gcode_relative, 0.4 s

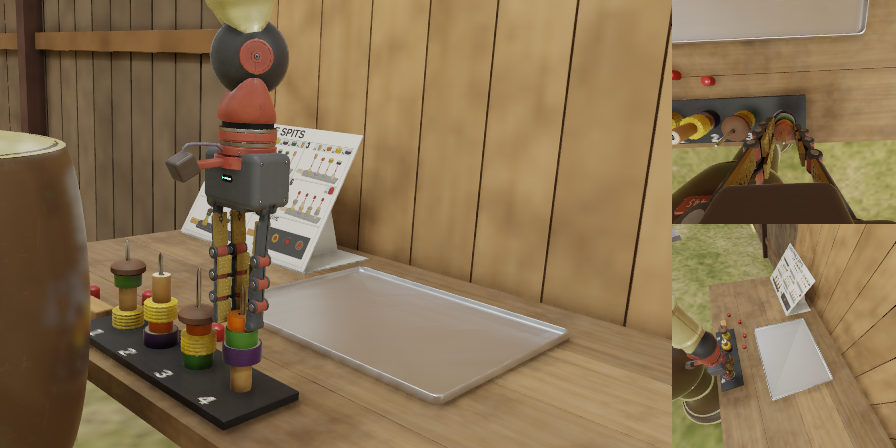R 327 -162 113, 0 0 -100, -1 -100 0, 29. Base. Camera -137 -728 372, 72 66 -21, 69 -73 5

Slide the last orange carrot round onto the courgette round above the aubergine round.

G91 G1 X-0.2 Y0.0 Z-0.6 A0.0 B0.0 C0.0 S42.6
